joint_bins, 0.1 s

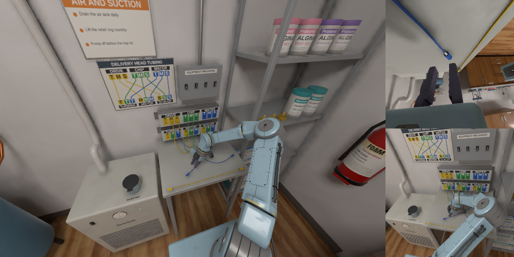R joints 49 63 59 109 -48 55 -103, 512 -3 65, -17 46 -87, -94 -34 0, 22. Torso joints 531. Camera 24 159 734, 77 -23 -59, -29 -96 0

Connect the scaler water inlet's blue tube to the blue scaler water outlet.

124 132 129 125 126 135 118 80 128
